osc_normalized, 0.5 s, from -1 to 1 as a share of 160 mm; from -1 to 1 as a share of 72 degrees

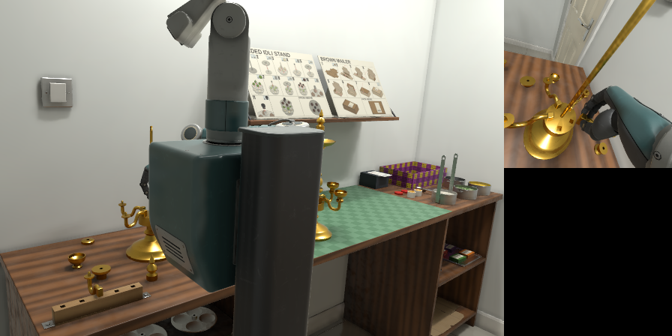R 616 -142 173, -5 15 -99, 58 81 9, 7, tips 15 37 124, 23 60 125, 6 58 124, -10 43 56, -22 41 51. Base. Camera -524 414 534, 75 -63 -21, -63 -77 5

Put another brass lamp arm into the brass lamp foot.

[-0.069, 0.040, -0.044, 0.015, 0.005, -0.006, 1.00, 0.000, 0.000, 0.000, 0.000, 0.000, 0.000, 0.000, 0.000, 0.000, 0.000, 0.000, 0.000, 0.000, 0.000, 0.000, 0.000, 0.000, 0.000]
